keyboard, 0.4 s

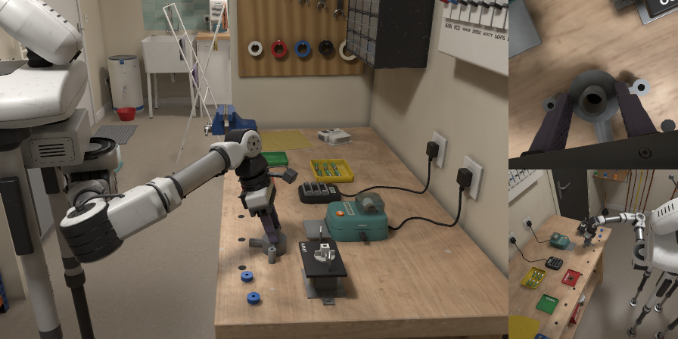R 41 545 940, 31 95 -5, -15 0 -99, 46. Base. Camera 597, 0 38 92, 100 1 0

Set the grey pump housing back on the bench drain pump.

> x40
